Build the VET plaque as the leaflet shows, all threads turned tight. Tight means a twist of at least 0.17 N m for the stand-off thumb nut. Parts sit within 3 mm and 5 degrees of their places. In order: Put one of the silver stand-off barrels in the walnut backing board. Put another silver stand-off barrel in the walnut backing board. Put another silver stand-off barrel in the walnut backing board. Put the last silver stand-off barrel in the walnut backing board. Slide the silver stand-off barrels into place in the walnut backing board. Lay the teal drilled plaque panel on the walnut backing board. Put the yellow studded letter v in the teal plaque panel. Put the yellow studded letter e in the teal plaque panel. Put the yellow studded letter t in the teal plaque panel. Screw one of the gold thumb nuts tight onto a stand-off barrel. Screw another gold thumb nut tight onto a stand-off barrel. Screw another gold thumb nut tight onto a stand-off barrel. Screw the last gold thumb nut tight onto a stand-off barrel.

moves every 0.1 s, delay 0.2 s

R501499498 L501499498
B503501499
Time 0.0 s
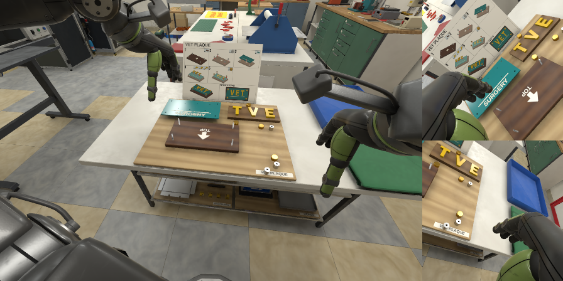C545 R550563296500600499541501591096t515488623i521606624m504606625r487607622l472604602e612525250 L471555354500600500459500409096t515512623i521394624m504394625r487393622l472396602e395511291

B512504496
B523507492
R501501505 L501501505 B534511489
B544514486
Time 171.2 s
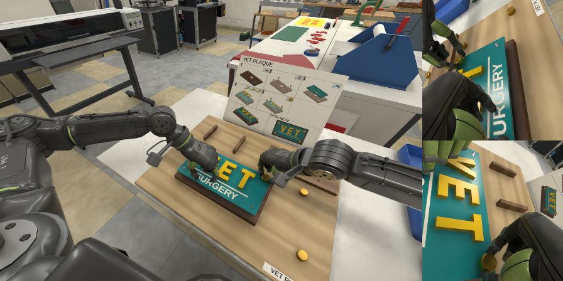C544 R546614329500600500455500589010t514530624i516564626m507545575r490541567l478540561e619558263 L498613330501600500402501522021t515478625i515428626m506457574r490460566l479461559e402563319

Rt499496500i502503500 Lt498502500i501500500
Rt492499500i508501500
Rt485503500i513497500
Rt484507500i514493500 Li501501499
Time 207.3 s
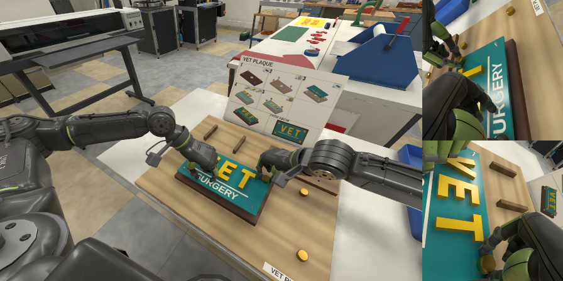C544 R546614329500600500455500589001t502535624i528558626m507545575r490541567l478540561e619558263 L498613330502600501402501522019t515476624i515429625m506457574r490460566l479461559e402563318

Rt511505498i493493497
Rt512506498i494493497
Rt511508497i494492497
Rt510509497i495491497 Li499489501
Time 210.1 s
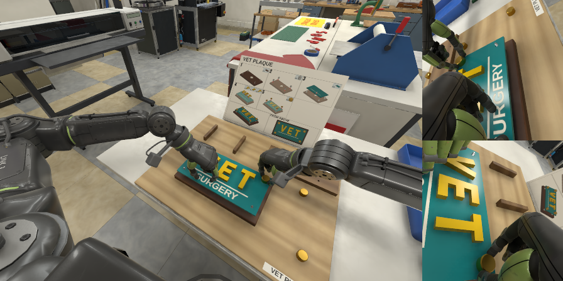C544 R546614329500600500454500589011t516529625i515564626m507545575r490541567l478540561e619558263 L498613330502600501402501522020t515477624i515429625m506457574r490460566l479461559e402563319

Rt491499500i507501500
Rt485503500i513497500
Rt485507500i515494500 Lt500508501
Rt491508499i509493499 Li499494501
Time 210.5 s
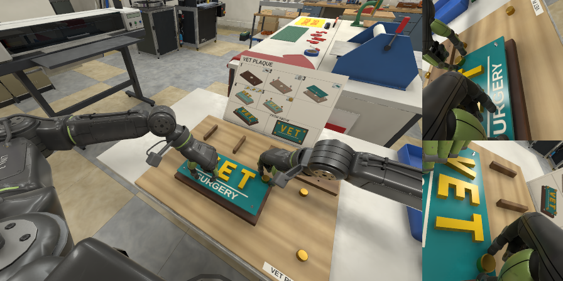C544 R546614329500600500455500589016t514525625i517568626m507545575r490541567l478540561e619558263 L498613330501600501402501522019t515477625i515428626m506457574r490460566l479461559e402563319

Rt499509499i501491499
Rt506510499i495490498
Rt508510499i494490498 Lt500508500
Rt508505500i495493498
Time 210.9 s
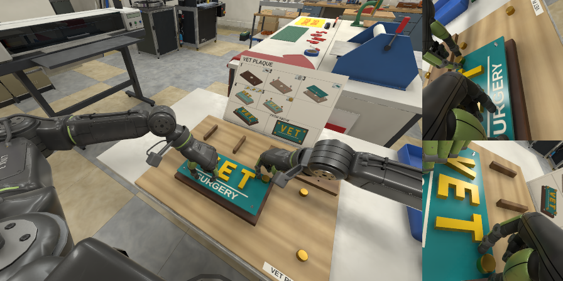C544 R546614329500600500455500589004t500533624i531560625m507545575r490541567l478540561e619558263 L498613330501600501402501522019t515477625i515429626m506457574r490460566l479461559e403563319

Rt509505500
Rt510504499i495494497
Rt510505498i494494497
Rt511506498i493493497
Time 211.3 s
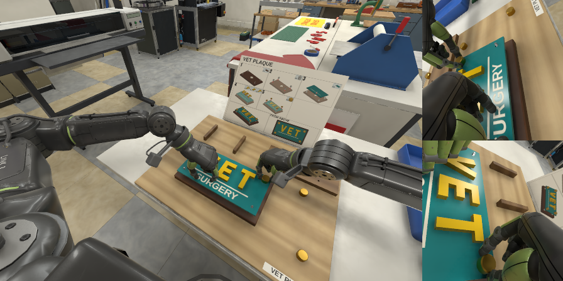C544 R546614329500600500454500589002t503535625i528559626m507545575r490541567l478540561e619558263 L498613330502600501403501522022t515479624i515429626m506457574r490460566l479461559e402563319

Rt511507498i493492497 Lt500504501
Rt510508497i494492497 Lt500503501i499494501
Rt510509497i496491497 Lt500502501
Li500495500
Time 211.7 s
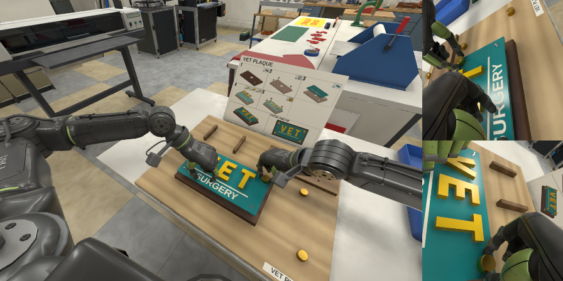C544 R546614329500600500454500589009t509530625i521562626m507545575r490541567l478540561e619558263 L498613330502600501403502522023t515480624i515429626m506457574r490460566l479461559e402563318

Rt504499500i498502500 Lt501502500
Rt502496500i498505500 Lt501501500
Rt500496500i499505500
Rt495498500i505503500 Lt500500501
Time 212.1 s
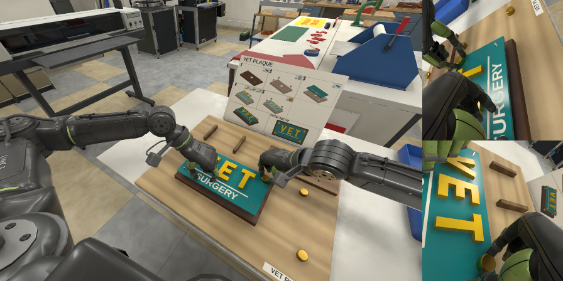C544 R546614329500600500454500589011t516528625i516564626m507545575r490541567l478540561e619558263 L498613330501600501402501522022t515479624i515428625m506457574r490460566l479461559e402563319

Rt488501500i512499500 Li499497501
Rt484506500i515494500 Lt500499501
Rt487508500i511492500
Rt496509499i504492499 Li500498501
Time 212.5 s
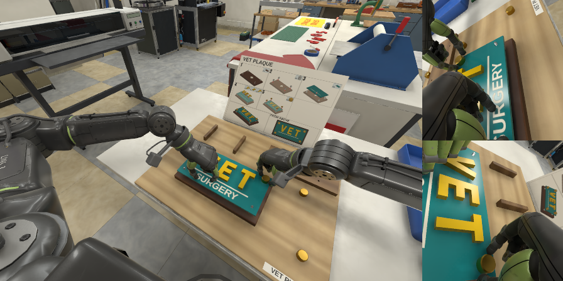C544 R546614329500600500455500589016t512525625i520568626m507545575r490541567l478540561e619558263 L498613330501600501402501522022t515479624i515427625m506457574r490460566l479461559e403563319

Rt504510499i497491498 Lt501499500i500499501
Rt508510499i494490498
Rt509506500 Lt501498500i500499501
Ri495493498 Li500499501
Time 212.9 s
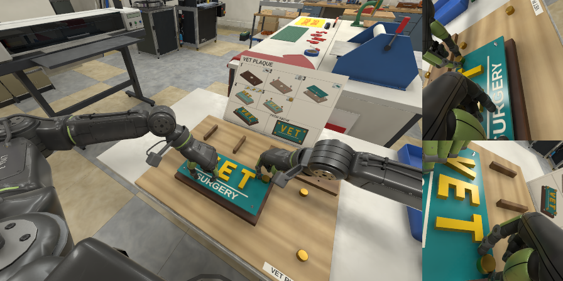C544 R546614329500600500455500589002t501535624i530558625m507545575r490541567l478540561e619558263 L498613330501600501402501522022t515479625i515428625m506457574r490460566l479461559e403563319

Rt509505499i495494497
Rt510505499i494494497 Lt500496500
Rt511505498i494493497
Rt511506498i493493497 Li500499500
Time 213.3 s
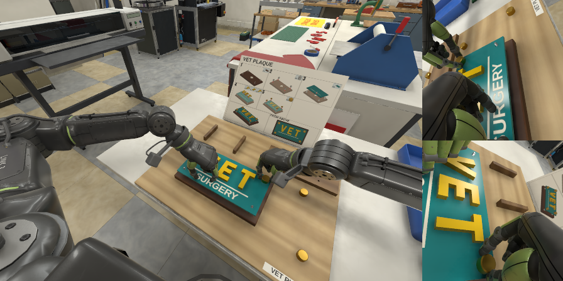C544 R546614329500600500454500589003t504534625i527559626m507545575r490541567l478540561e619558263 L498613330501600501402501522022t515479625i515428626m506457574r490460566l479461559e402563319

Rt511508497i494492497 Lt501496500i500501500
Rt510509497i495491497 Lt501495500
Rt509510497
Rt504500500i497501500
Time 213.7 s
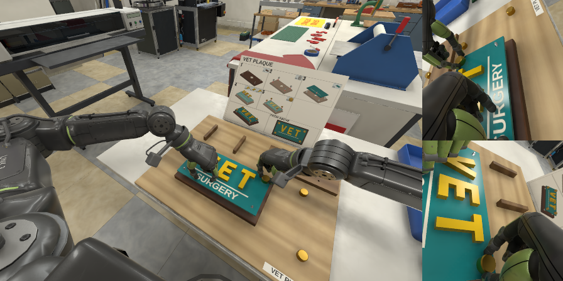C544 R546614329500600500454500589009t511530625i519563626m507545575r490541567l478540561e619558263 L498613330501600501402501522022t515479625i515428626m506457574r490460566l479461559e402563319

Rt503497500i498504500
Rt502496500i499505500 Li500502500
Rt498497500i503503500 Lt501494499
Rt491500500i509501500
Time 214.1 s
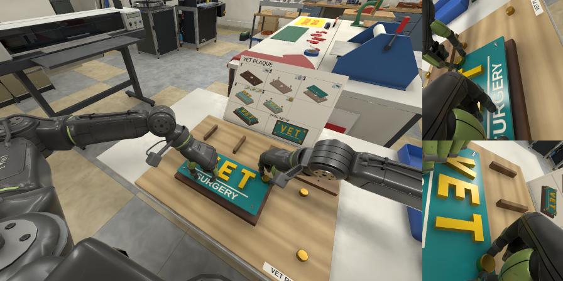C544 R546614329500600500454500589013t516527625i515565626m507545575r490541567l478540561e619558263 L498613330501600501402501522022t515479625i515428626m506457574r490460566l479461559e402563319

Rt485504500i514496500
Rt485507500i513493500 Lt501493499i501503500
Rt492508499i507492499
Rt501510499i500491498
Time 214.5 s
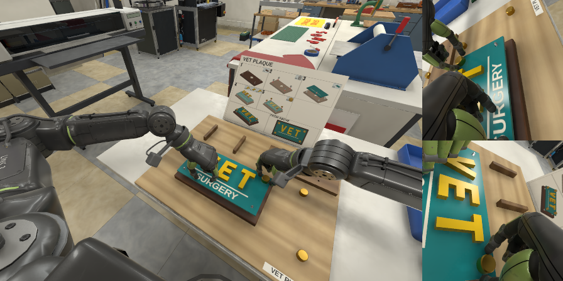C544 R546614329500600500455500589015t508526625i524567626m507545575r490541567l478540561e619558263 L498613330501600501403501522022t515479625i515428626m506457574r490460566l479461559e402563319

Rt507511499i495490498 Lt501492499
Rt508510499i494490498 Li500504500
Rt508505500i495493499
Rt509505499i495494497 Li500504499
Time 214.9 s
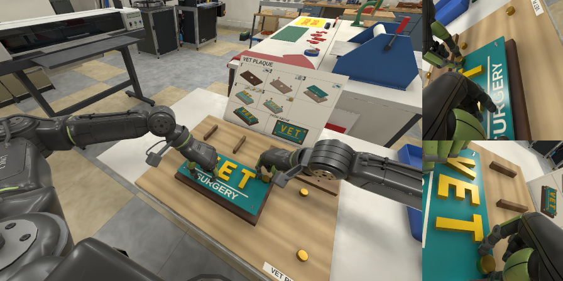C544 R546614329500600500455500589001t502535624i530558625m507545575r490541567l478540561e619558263 L498613330501600501402501522021t515478625i515428626m506457574r490460566l479461559e402563319

Rt510505499i494494497
Rt511505498i494494497
Rt511506498i493493497
Rt511507498i493492497 Li501505500
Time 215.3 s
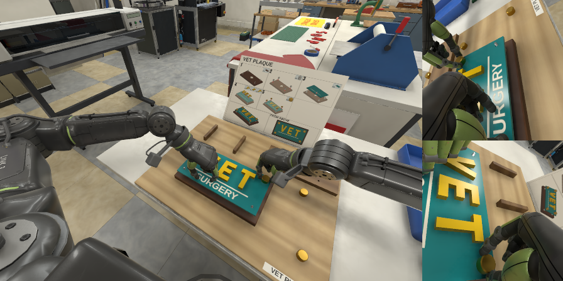C544 R546614329500600500454500589004t504533625i527560626m507545575r490541567l478540561e619558263 L498613330501600501402501522019t515476624i515428625m506457574r490460566l479461559e402563319

Rt511508498i494492497
Rt510510497i496491497 Lt501496500
Rt509510497
Rt506498500i498503500 Lt500496500i500505500
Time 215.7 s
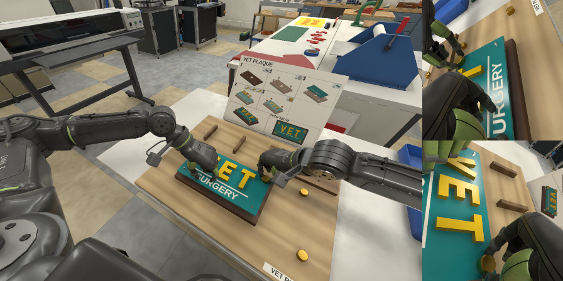C544 R546614329500600500454500589010t510530625i518563626m507545575r490541567l478540561e619558263 L498613330501600501402501522019t515476624i515428625m506457574r490460566l479461559e402563319

Rt505495500i499505500
Rt501496500i500505500 Li500505500
Rt493498500i506502500
Rt486502500i512498500 Lt501497500
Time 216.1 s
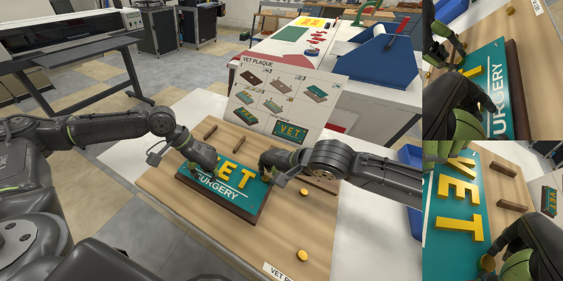C544 R546614329500600500454500589014t517527625i515566626m507545575r490541567l478540561e619558263 L498613330501600501402501522019t515476624i515429625m506457574r490460566l479461559e402563319

Rt485507500i515494500
Rt489508500i510492500 Li501505499
Rt498509499i503492499
Rt505510499i496490498
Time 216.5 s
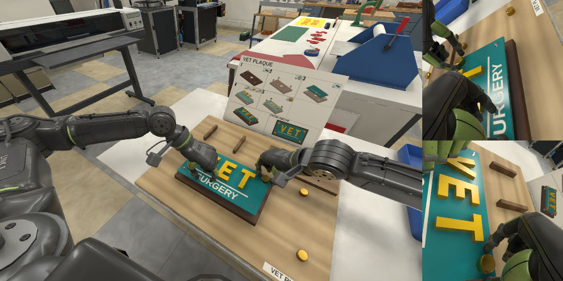C544 R546614329500600500455500589013t504527625i527566626m507545575r490541567l478540561e619558263 L498613330501600501402501522019t515477625i515429626m507457574r490460566l479461559e402563319

Rt508510499i494489498
Rt508505500i495492498 Lt500498499
Rt508505500 Li501503500
Ri496493497
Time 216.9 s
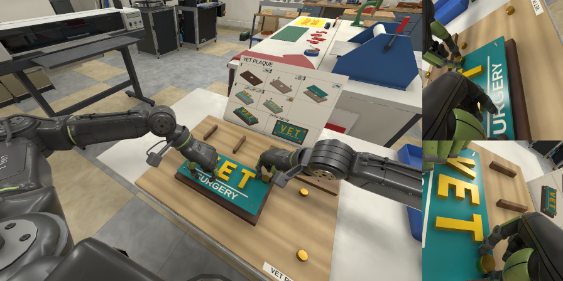C544 R546614329500600500455500589001t502535624i529558626m507545575r490541567l478540561e619558263 L498613330501600501402500522018t515476624i515430625m506457574r490460566l479461559e403563319

Rt508505499i495493497
Rt508505499
Rt509505499 Lt500498500i501502500
Ri496493497 Li500502501
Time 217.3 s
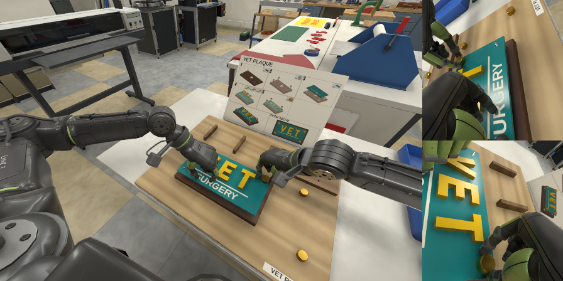C544 R546614329500600500455500589003t503535625i528559626m507545575r490541567l478540561e619558263 L498613330502600501402501522018t515477624i515431625m506457574r490460566l479461559e402563318

Lt499498501i500501501
Rt509506499
Rt502497500i499501500
Rt500494500i501504500
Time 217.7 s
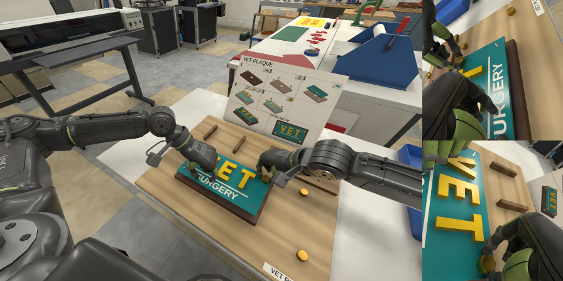C544 R546614329500600500454500589004t504534624i525561626m507545575r490541567l478540561e619558263 L498613330502600501402502522018t515477624i515431625m506457574r490460566l479461559e402563318

R500499500501500500500i502504500 Li500499500
Rt498498501i503502500
Rt496501500i504499500
Rt495503500i505497500 Lt499500500
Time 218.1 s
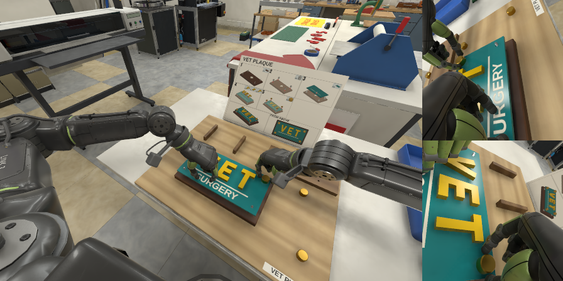C544 R546614329500600501454499589011t504529624i526564626m507545575r490541567l478540561e619558263 L498613330501600501402501522018t515476624i515430625m506457574r490460566l479461559e402563319

Rt496504500i504496500
Rt500505500i501495499
Rt505508500i496492499
Rt509510499i494490498 Lt500501501i500499501
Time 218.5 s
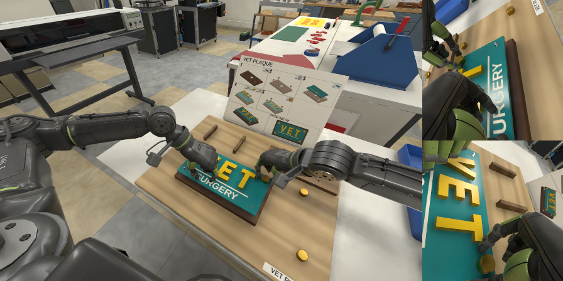C544 R546614329500600501454499589007t499531624i532561626m507545575r490541567l478540561e619558263 L498613330501600501402501522018t515476624i515430625m506457574r490460566l479461559e402563319

Rt509506500i494492498
Li500498501
Ri496493498
Rt508506499
Lt500502500
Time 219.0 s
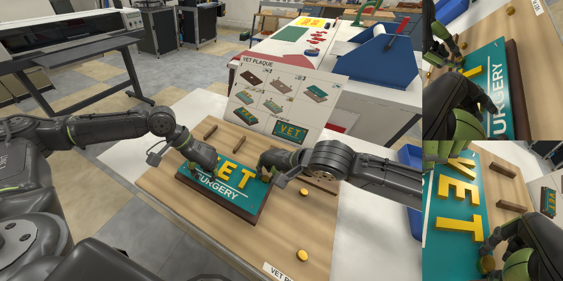C544 R546614329500600501454499589002t502535625i528559626m507545575r490541567l478540561e619558263 L498613330501600501402501522018t515476625i515430626m506457574r490460566l479461559e402563319

Ri496493497 Li500497500
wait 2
Rt508505499 Lt500502501
Rt501499500i499500500 Lt500503501i500497501
Rt499497500i501502500
Rt498496501i503504500
Rt498497500 Lt499504501
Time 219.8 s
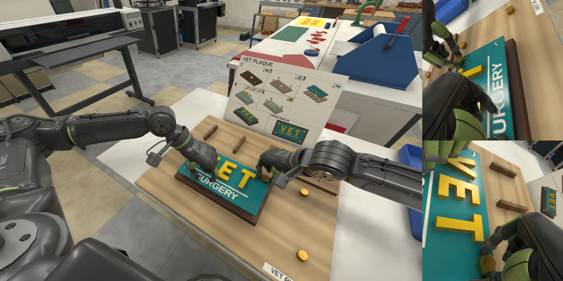C544 R546614329500600501454499589004t503534624i527560626m507545575r490541567l478540561e619558263 L498613330501600501402501522018t515476624i515430625m506457574r490460566l479461559e402563319

Rt498499500i503501500 Li499496501
Rt498501500i503498500
Rt498502500
Rt499503500i500497499
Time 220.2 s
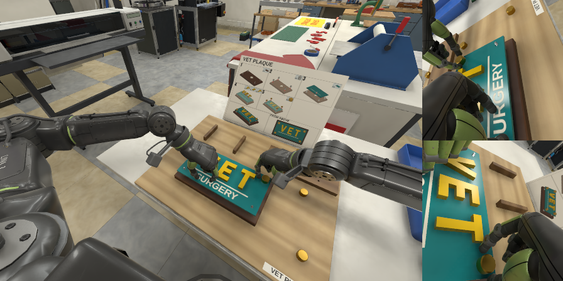C544 R546614329500600501454499589009t501530624i530563626m507545575r490541567l478540561e619558263 L498613330501600501402501522018t515476624i515430625m506457574r490460566l479461559e402563319

Rt503506500i497494499
Rt507509499i494491498 Lt500505501i500495501
Rt509510499i494490498
Rt509505500i495493498
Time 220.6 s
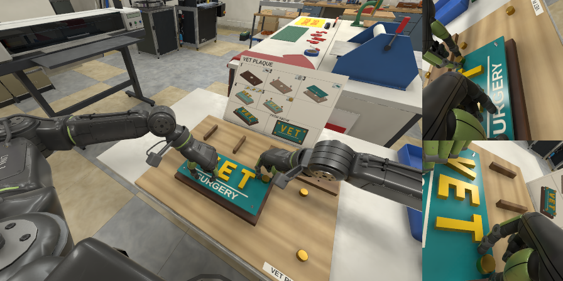C544 R546614329500600501454499589004t499533624i531559625m507545575r490541567l478540561e619558263 L498613330501600501402501522018t515476624i515430625m506457574r490460566l479461559e402563319

hold
hold
Li499494501
hold
Lt499506501
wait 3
Rt505506499i498493498 Li500493502
Rt500501500i501499499
Rt497497500i503503500 Lt500507501
Rt498496500i502504500 Li499492501
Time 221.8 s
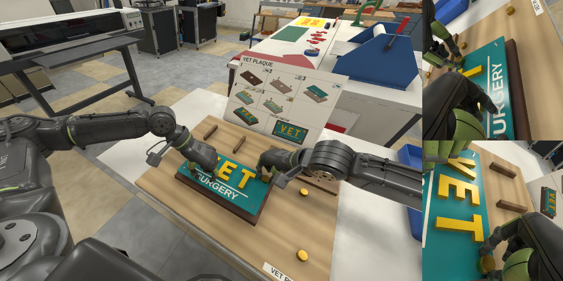C544 R546614329500600501454499589002t502535624i528558626m507545575r490541567l478540561e619558263 L498613330501600501402501522018t515476624i515430625m506457574r490460566l479461559e402563319

Rt503493500i497506500
Rt510492500i491507500 Li499491501
Rt514493500i487506500
Rt499501500i501500500 Lt499507501
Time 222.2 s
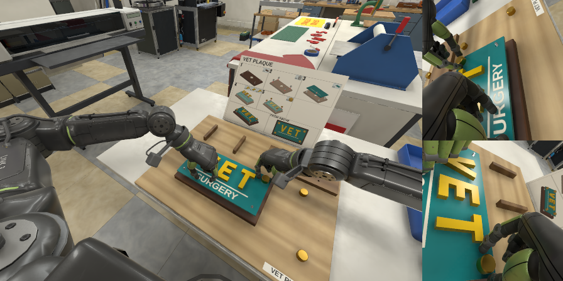C544 R546614329500600501454499589010t502530624i528564626m507545575r490541567l478540561e619558263 L498613330502600501402501522018t515477624i515431626m506457574r490460566l479461559e402563318

Rt500501500i499500500 Li499491501
Rt504499500i496501500m500499499r500499499l501499499 Li499490501
hold
hold
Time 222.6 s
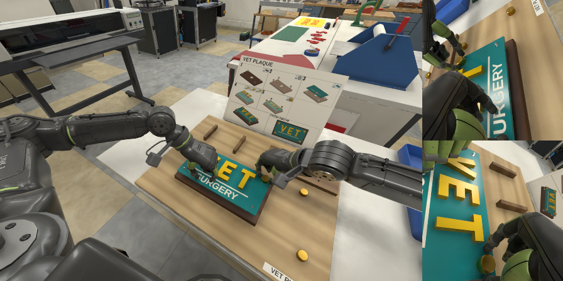C544 R546614329500600501454499589014t508527625i523567626m507545575r490541567l478540561e619558263 L498613330502600501402501522018t515476624i515430625m506457574r490460566l479461559e402563319

Rt502507499i498494499 Li499490501
Rt501506500
Rt500506500i499494500 Lt499508501
Rt501504499i500496499 Li499489501
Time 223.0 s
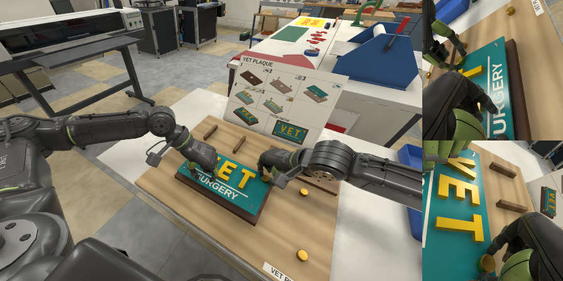C544 R546614329500600501454499589012t515528624i516566626m507544574r490540566l479539560e619558263 L498613330501600501402501522018t515476624i515430625m506457574r490460566l479461559e402563319

Rt502521493i503480493m500500498r500500498l500500498
Rt504535484i506466483m500500497r500500497
Rt505541479i507461478m500500497r500500497l501500497
Rm500500497r500500497 Li499489501
Rt505540480i508460478m500500497r500500497l501501498
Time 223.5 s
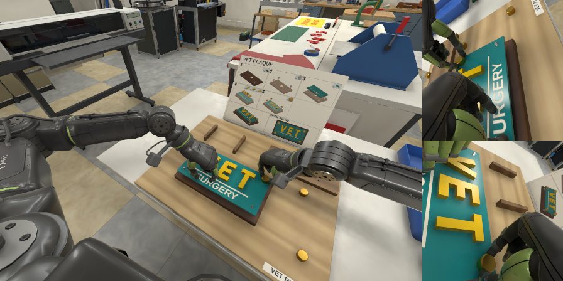C544 R546614329500600501454499589009t515530624i516563625m507544572r490540564l479539558e619558263 L498613330501600501402501522018t515476624i515430625m506457574r490460566l479461559e402563319

Rm500500497r500500497l500500498 Lt499509501i499488501
Ri508460477m500500497r500500497l500500498
hold
Rm500500497r500501497l500501498
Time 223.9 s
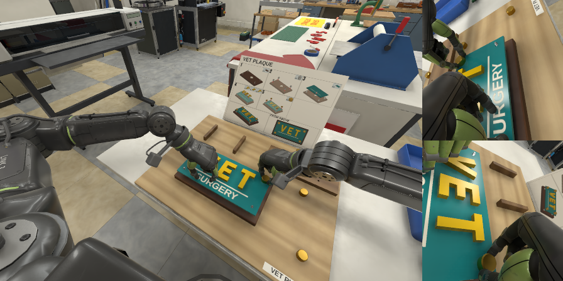C544 R546614329500600501454499589008t515531624i515563625m507544568r490540560l479540555e619558263 L498613330501600501402501522018t515476624i515430625m506457574r490460566l479461559e402563319

hold
Rt504540479m500500497l500501498
hold
Rm500501498r499501499
Rl500501499
Lt500509501
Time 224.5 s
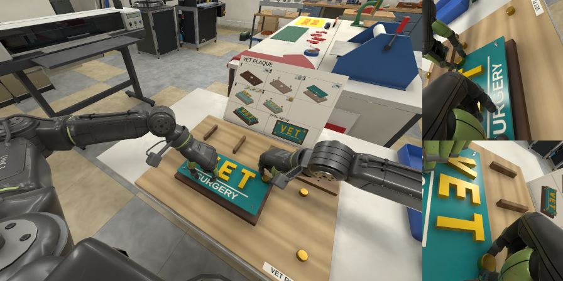C544 R546614329500600501454500589008t515531624i515563625m507545563r490541557l478541552e619558263 L498613330501600501402501522019t515477624i515428625m506457574r490460566l479461559e402563319

Rr500501499
Li500491501
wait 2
R500498501500512500500 Li499491501
R500499501500525500500
R500499501500530500500
R501498501500528500500e489503513 Li499492501
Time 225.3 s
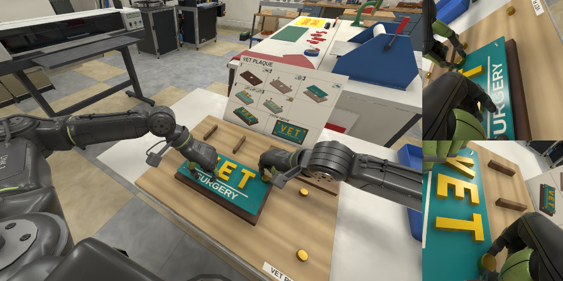C544 R546614329500600500461500592008t514531624i516563625m507545563r490542556l478542551e619559263 L498613330501600501402501522020t515477624i515428625m506457574r490460566l479461559e402563319

R502498502500518500500
Rt514539480i507461478r500501500
R502498501
Li499493502
